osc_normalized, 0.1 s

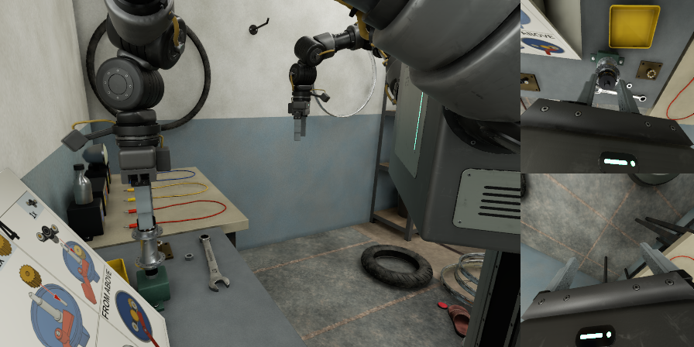R 395 -495 1008, 0 0 -100, 0 100 0, 110. L 541 175 951, 0 0 -100, 58 -82 0, 36. Camera 231 547 1146, 28 -92 -26, -96 -29 1

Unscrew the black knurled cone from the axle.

[0.000, 0.000, 0.000, 0.000, 0.000, 0.000, -1.00, 0.000, 0.000, 0.000, 0.000, 0.001, -0.354, 0.34]
